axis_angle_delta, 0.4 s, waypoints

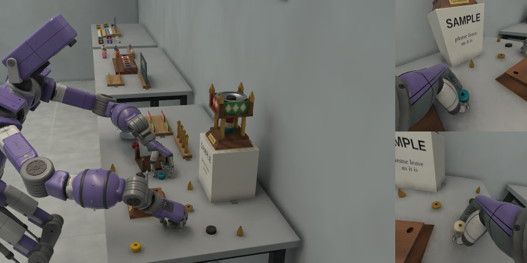R 665 -400 17, 4 41 -91, 100 -10 0, 25, tips 15 19 124, 15 74 125, 6 43 74, -10 41 66. L 627 -79 17, -3 -41 -91, -100 9 0, 25, tips 15 -19 124, 15 -74 125, 6 -43 75, -10 -41 66. Base. Camera 644 -1532 833, 8 91 -40, 100 -7 2

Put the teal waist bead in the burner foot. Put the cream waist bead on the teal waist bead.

right position: 0.0 0.0 0.0; rotation: -0.76 0.40 0.51 0.1; gripper: 1.7; thumb: 0.0 0.6 0.0; index: 0.0 -0.4 0.0; middle: 0.0 0.0 0.0; ring: 0.0 0.0 0.0
left position: 0.0 0.0 0.0; gripper: 1.7; thumb: 0.0 -0.6 0.0; index: 0.0 0.5 0.0; middle: 0.0 0.0 0.0; ring: 0.0 0.0 -0.1
